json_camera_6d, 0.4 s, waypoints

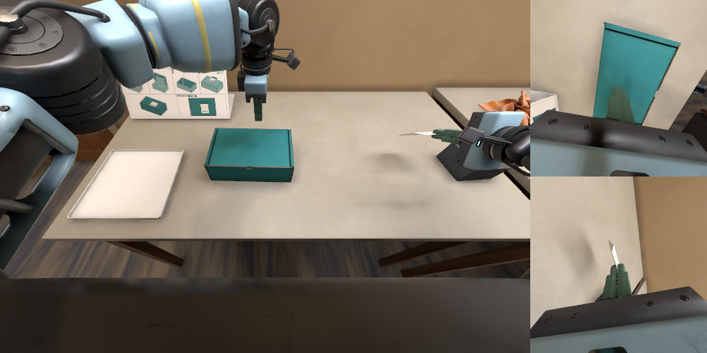R 446 -108 450, -3 -37 93, -3 -93 -37, 0. L -19 -172 500, 0 58 81, -4 81 -58, 0. Base. Head 0 55. Camera 479, 0 -57 -82
{"right": {"position": [0.446, -0.108, 0.450], "rotation": [-0.999, 0.038, -0.022, -0.028, -0.930, -0.367], "gripper": 0.000}, "left": {"position": [-0.019, -0.172, 0.500], "rotation": [0.999, 0.028, -0.025, -0.037, 0.813, -0.581], "gripper": 0.000}, "base": [0.000, 0.000, 0.000], "head": [0.000, 0.961]}

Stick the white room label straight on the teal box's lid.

{"right": {"position": [0.293, -0.119, 0.460], "rotation": [-1.000, 0.015, 0.002, -0.015, -0.926, -0.378], "gripper": 0.000}, "left": {"position": [-0.019, -0.172, 0.500], "rotation": [0.999, 0.028, -0.025, -0.038, 0.813, -0.581], "gripper": 0.000}, "base": [0.000, 0.000, 0.000], "head": [0.001, 0.960]}
